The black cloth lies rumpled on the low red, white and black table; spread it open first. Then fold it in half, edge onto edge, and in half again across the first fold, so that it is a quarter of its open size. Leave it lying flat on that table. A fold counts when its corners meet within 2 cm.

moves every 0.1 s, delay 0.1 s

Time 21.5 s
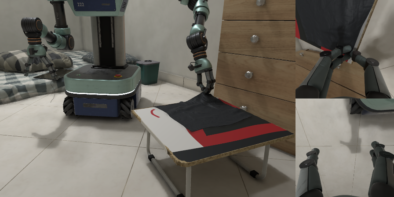C519 R361564523500600500599500489126t500425646i512574647m488574647e369532597 L565575491524589462454545577000t500516646i512507641m488508642e564471573

L497508507498501499500
L497509508i500499501
L498505505
hold
L500499501
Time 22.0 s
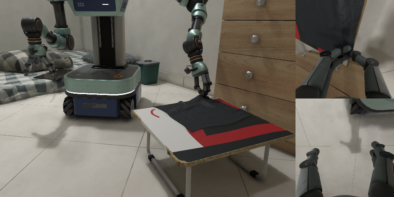C519 R361564523500600500599500489126t500425646i512574647m488574647e369532597 L564579494524588459456548576000t500516646i512507641m488508642e563476577

hold
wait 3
L500498500
hold
hold
hold
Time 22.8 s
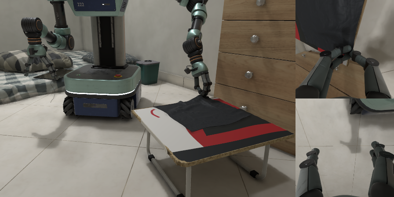C519 R361564523500600500599500489126t500425646i512574647m488574647e369532597 L564579494524588459456547576000t500516646i512507641m488508642e563476577

L499501503
L498504506
L498503505
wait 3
Lt500494497i500490504m500491504
Lt500510499i500471506m500471506
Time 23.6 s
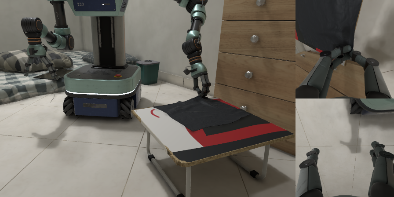C519 R361564523500600500599500489126t500425646i512574647m488574647e369532597 L563580496524588459456547576000t500516646i512507641m488508642e563477578

Lt500522499i500458505m500458505
Lt500524500m500466502
Lt500516500i500477500m500477500
Lm500488499
hold
